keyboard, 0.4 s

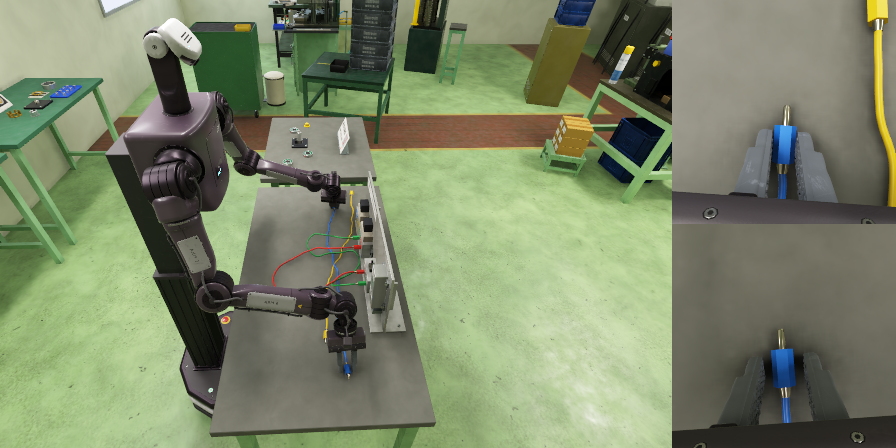R 50 1045 550, 6 91 -42, -99 0 -14, 30. L 10 1045 1349, 5 90 42, 99 0 -12, 17. Base. Camera 1060, 1 65 76, 100 -2 0

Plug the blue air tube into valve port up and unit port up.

R> x30 L> x17
